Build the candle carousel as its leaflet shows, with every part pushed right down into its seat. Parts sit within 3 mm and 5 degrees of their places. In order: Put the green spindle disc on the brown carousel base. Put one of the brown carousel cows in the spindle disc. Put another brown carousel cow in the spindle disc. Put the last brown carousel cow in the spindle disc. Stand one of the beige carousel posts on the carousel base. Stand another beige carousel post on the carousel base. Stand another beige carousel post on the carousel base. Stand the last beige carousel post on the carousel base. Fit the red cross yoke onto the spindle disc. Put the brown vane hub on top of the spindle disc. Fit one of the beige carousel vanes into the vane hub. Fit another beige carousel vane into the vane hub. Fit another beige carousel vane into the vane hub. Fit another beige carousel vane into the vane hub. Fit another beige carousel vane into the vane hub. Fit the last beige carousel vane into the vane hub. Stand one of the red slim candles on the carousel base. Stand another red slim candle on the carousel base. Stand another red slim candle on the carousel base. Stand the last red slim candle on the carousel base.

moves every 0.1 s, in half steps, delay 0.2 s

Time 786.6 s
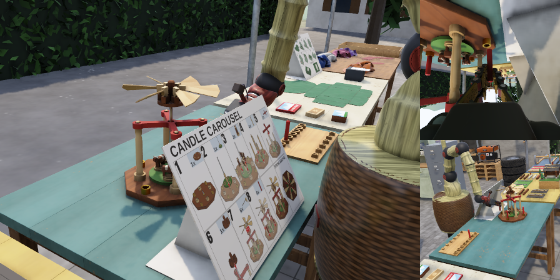C522 R501598466440553440571501430012e563462482

hold
hold
hold
hold
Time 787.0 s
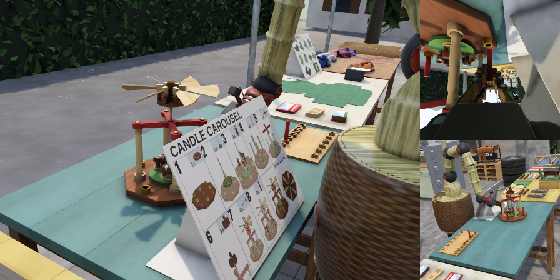C522 R499599465439553440570501429012e561463481

hold
R501498498
hold
R503498499
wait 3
R502500501501500503500
R501502503503500503500
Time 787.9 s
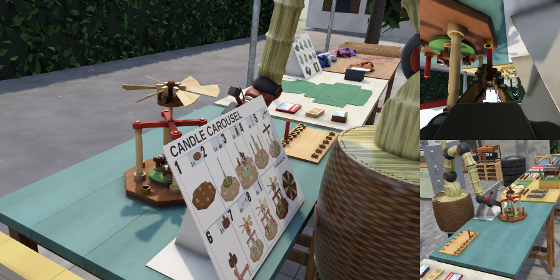C522 R499599465439553440570500429012e561463482

R502504501
R500504500
R501508498
R501510498
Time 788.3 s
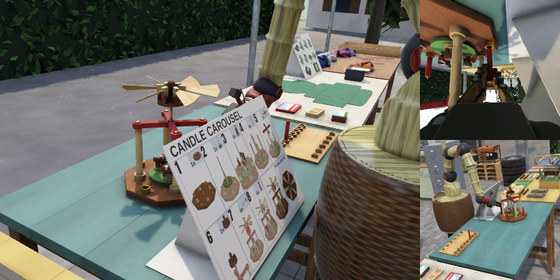C522 R499601466439553441570502429012e561464482

R503514497
R503516497
R501522496
R501520498
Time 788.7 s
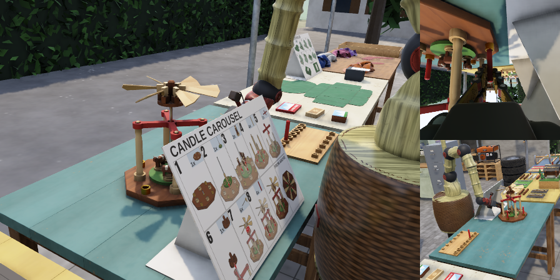C522 R499603466439552441570502429012e560466483

R501510498
hold
hold
R501502496503500499512
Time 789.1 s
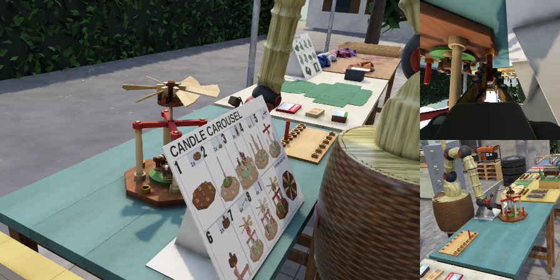C522 R499606466439552441570502429012e559469485

R501498496
Re506506487
Re508508490
hold
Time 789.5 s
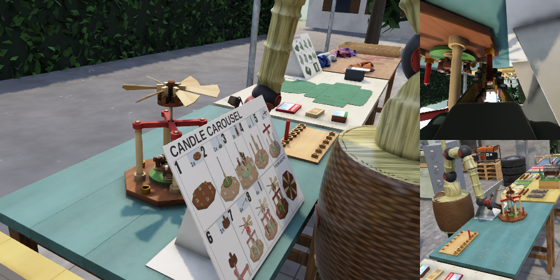C522 R499606466439553441570502429012e559469484

hold
R503496499
hold
hold
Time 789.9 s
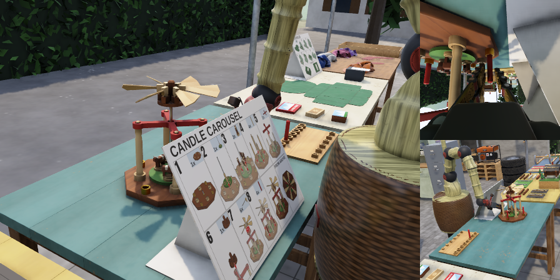C522 R499606466439553441570502429024e560469483

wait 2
R517484512
R535470527
R559454537500492500500
R577448536501482498500
R575438540503476497500
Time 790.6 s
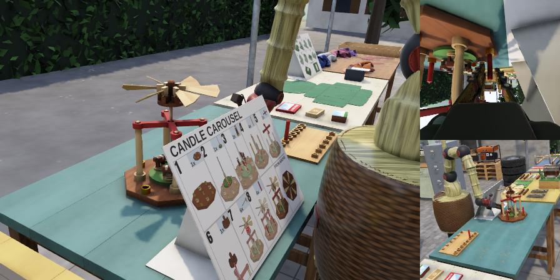C522 R502604468439553441570502429024e563467484

R566434547503472497500
R558450566503470497500
R556476586503470497500
R555492601503470497500
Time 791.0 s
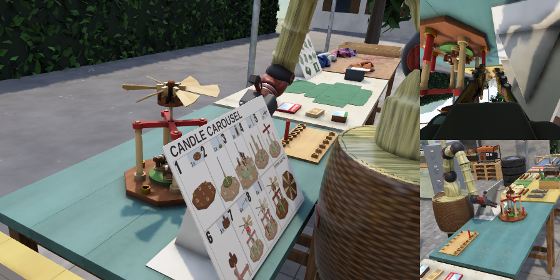C522 R516592477448555435579503439024e573458486

R554498604503470497500
R556500603504472495500
R557502601506472496506
R557500601505472497500
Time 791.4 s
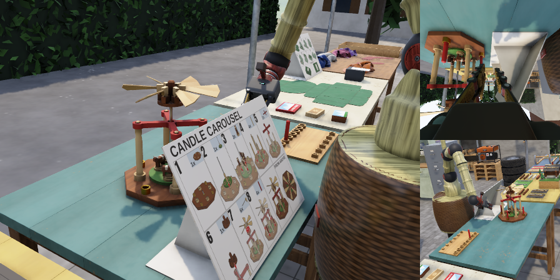C522 R527589496463557427590503456024e576462495

R554502602505470497500
R554502602505470497500
R554504602505472497500
R556502603504472499500
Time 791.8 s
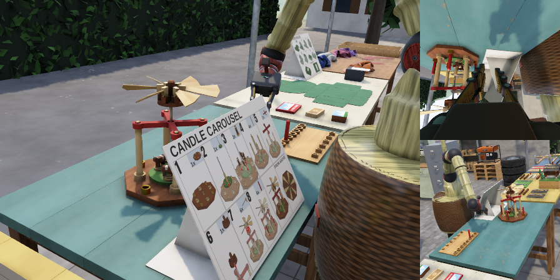C522 R538590518478560423597502474028e577470505

R557502601506472500500
R557502601506472500500
R557504601507472498500
R560508600505470497500
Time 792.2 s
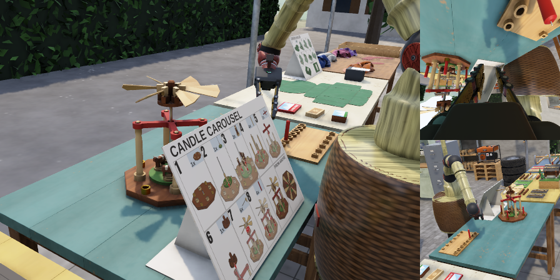C522 R549591539493563422600502493030e578480515

R559514595506472500500
R559524576506474500500
R556530554504478499500
R542534518503482499500
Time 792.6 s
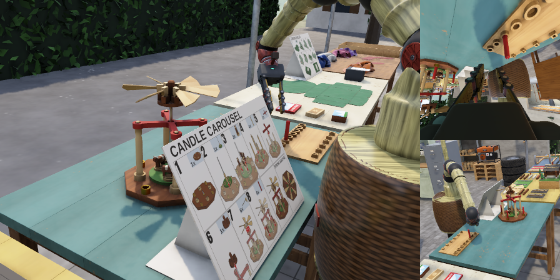C522 R560593560508565425599501512030e580495524

R526532492502488501500
R510518482504492501500
hold
hold
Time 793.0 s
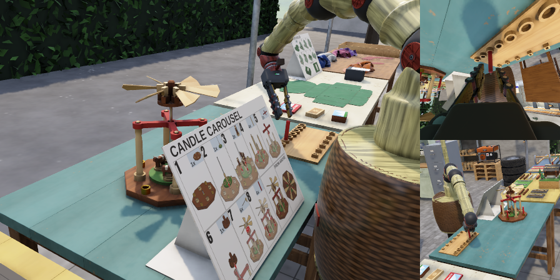C522 R569600566517567427597501524030e581502527

hold
hold
hold
R507512479
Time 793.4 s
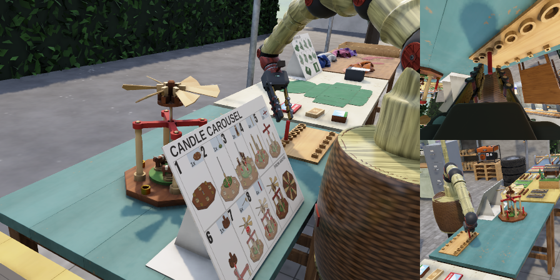C522 R569601565518568429597501525030e580501526

R511528461501500498470
R511534455
R508524465500500500500
R505514478
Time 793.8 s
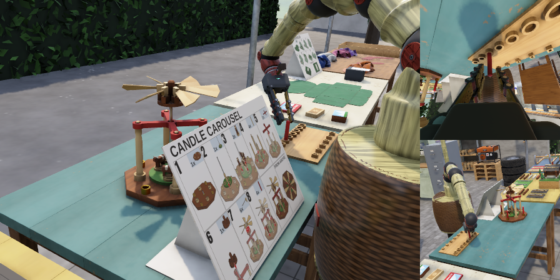C522 R570604562518567428597501525030e580500525

hold
R503498499
hold
hold
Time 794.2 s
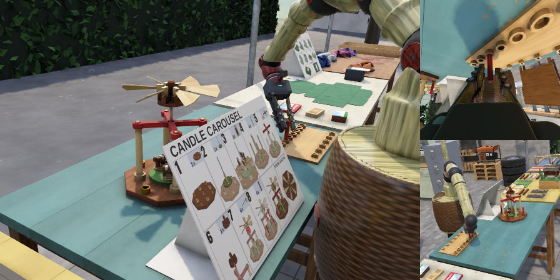C522 R571608557518567428597500525023e580500524

hold
hold
hold
R501470496
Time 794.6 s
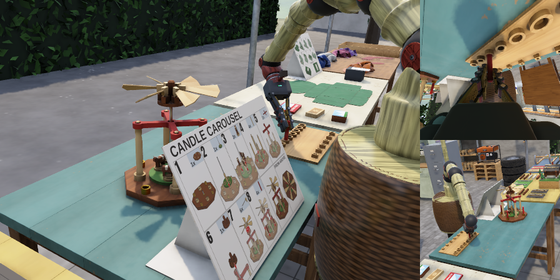C522 R571608558518567428597501525013e581500524

R501440498502496501500
R502408501511490504500
R501392496517482506500
R496378492523478508500
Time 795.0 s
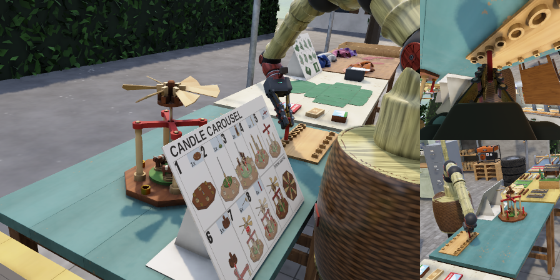C522 R571603558519568429597501526012e581495523

R487378487525476508500
R477382480526476511500
R466390470525476513500
R451400456525476513500
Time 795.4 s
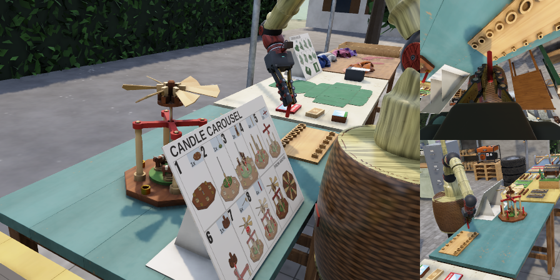C522 R570581556524579443592501539012e580470511

R441414444525476515500
R429430434524478516500
R423444428523478518500
R420456425522478518500
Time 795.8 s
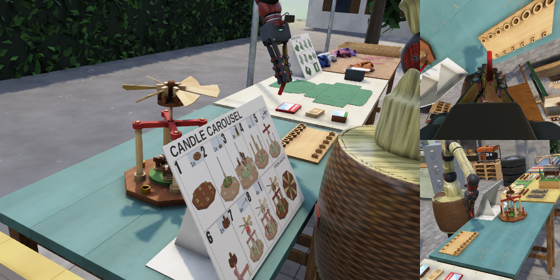C522 R561561549524590463584500554012e580448490

R416464424519476519500
R414470423515476518500
R415470421515478518500
R415472419513478517500
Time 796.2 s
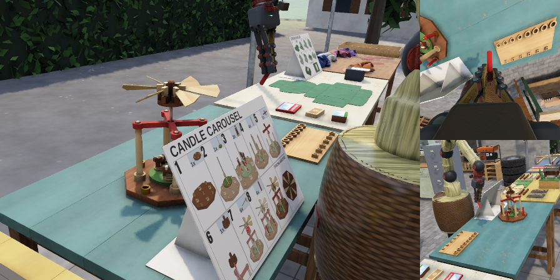C522 R544552534518597482574499567012e580435468

R415470419511478516500
R415470421508476515500
R415470421506476513500
R415470421504478512500
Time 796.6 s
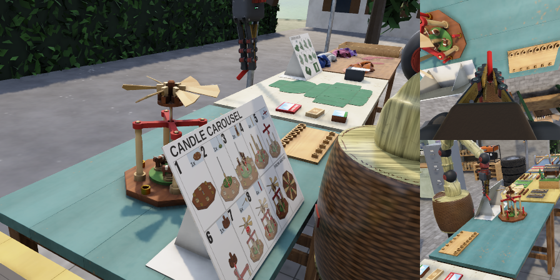C522 R527547518509599494562499578012e582429453

R415470421503478509500
R415470421502476507500
R415470421501476504500
R415472419499478504500
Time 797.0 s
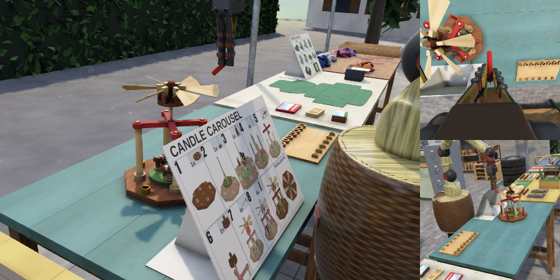C522 R509542501502600500549499587012e582426444

R415472419497478501500
R415470421497476497500
R415470421496476494500
R415472421495478490500
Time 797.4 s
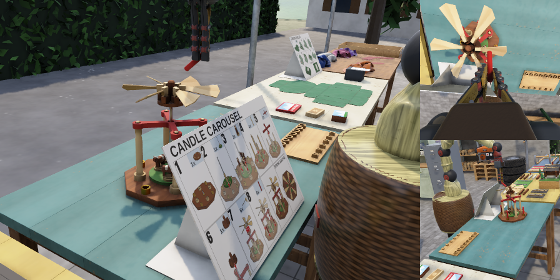C522 R492536485501600501534499594012e577426440

R415472421496478488500
R415478421496476486500
R415484419495476484500
R416504422496478482500e388564488
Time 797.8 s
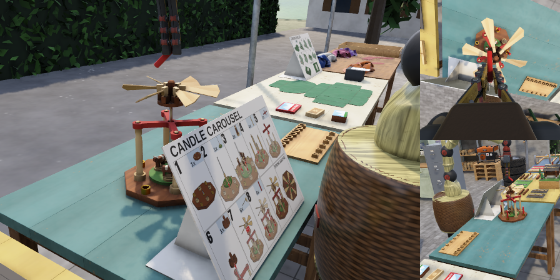C522 R474531469508600499518499598012e564429438

R422526425499478478500
R435558436499478477500
R449580451500476475500
R470604469500478475500
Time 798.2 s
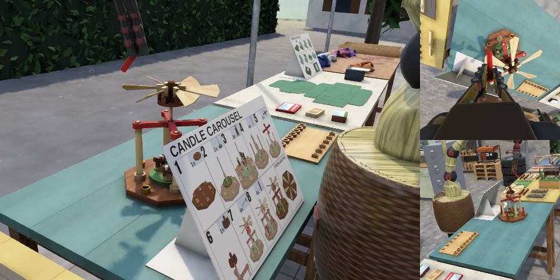C522 R457531453521598500502499600012e544440435

R486612485503478473500
R499616497505478472500
R506618502505476472500
R509618505507476473500
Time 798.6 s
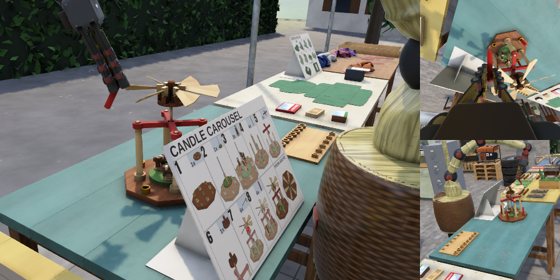C522 R449551445539592506486500599012e524457431

R510616508509476472500
R513614511509476472500
R522610518511476474500
R534590530509478478500
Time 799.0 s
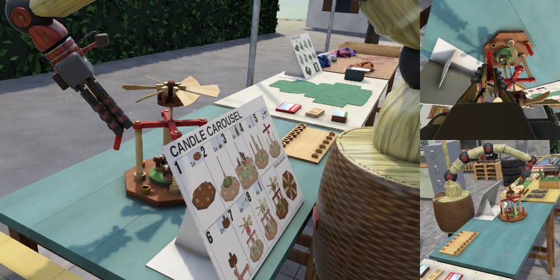C522 R450575445555582518469500595012e510478428

R546568539509480484500
R546544539506486489500
R540526530504490493500
R523512518503494497500
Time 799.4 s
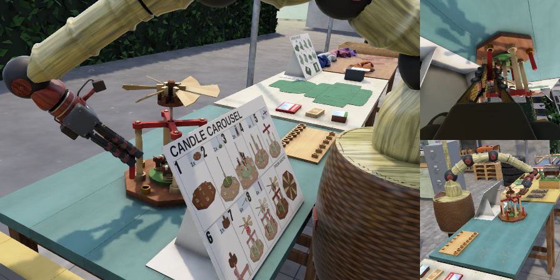C522 R455595450564570532455500589012e504494426

hold
hold
hold
hold
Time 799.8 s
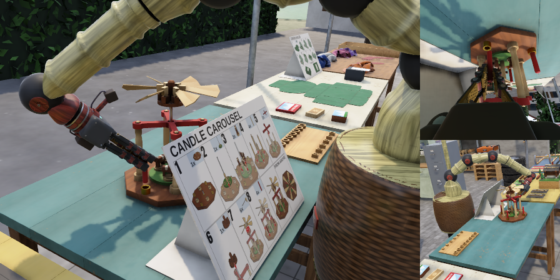C522 R460599454564567537451499587012e504495426

hold
hold
R505496504
R507496504
hold
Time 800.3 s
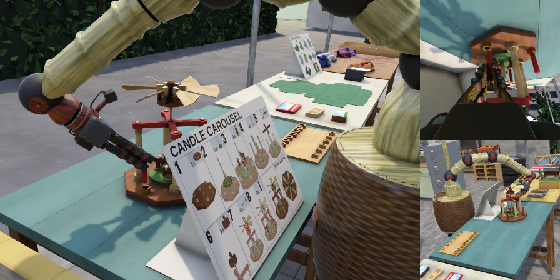C522 R460599454564567537451499587012e504494426

hold
hold
R501502496498500499500
R503506492
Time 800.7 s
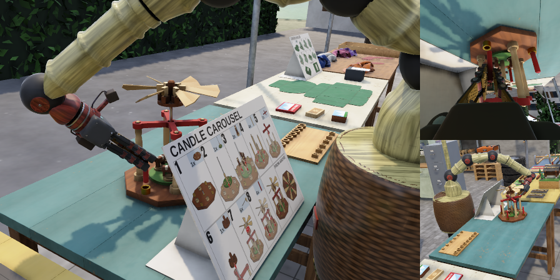C522 R460599455564567537451499587012e505494426

R504508493498500499500
R503508497
R504508501
R503510503
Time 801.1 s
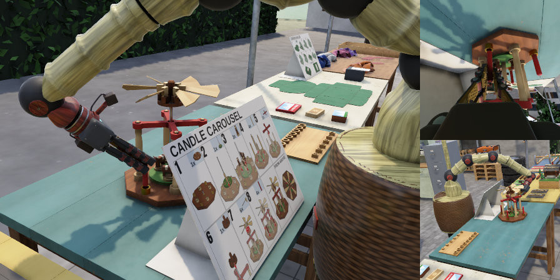C522 R460600453565567536451500587012e504495426

R503514503
R504518501
R504518501
R502516501
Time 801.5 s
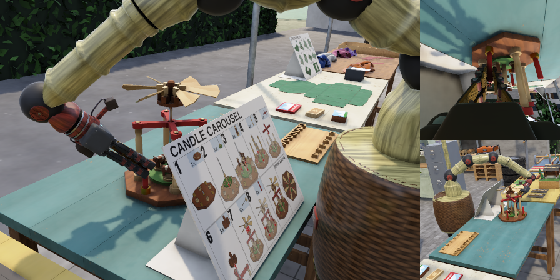C522 R460604453565567536451500587012e503497426

R502508501
hold
R503506503
hold
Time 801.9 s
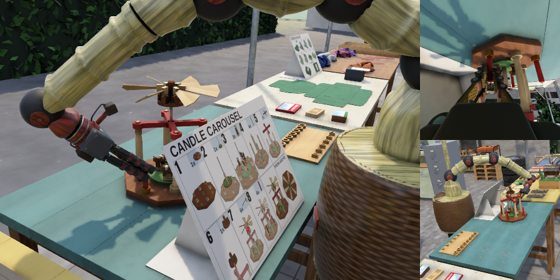C522 R460606453565567536451500587012e503500426

hold
R504502501499500502512
R504498501
R504496501
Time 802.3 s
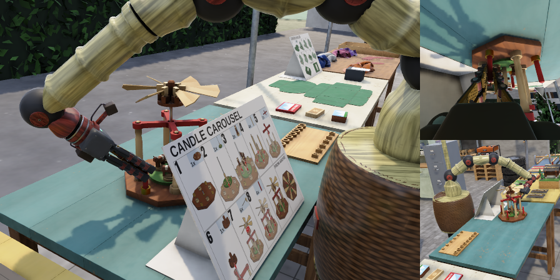C522 R460606453565567536451500587012e502501426

hold
hold
hold
hold
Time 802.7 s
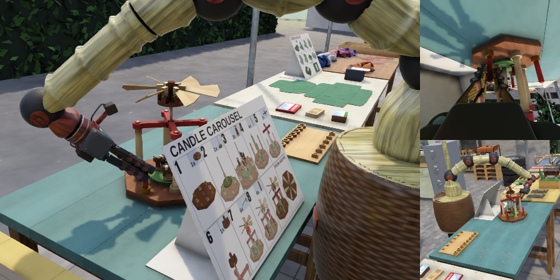C522 R460606453565567536451500587018e503500426

hold
hold
hold
hold
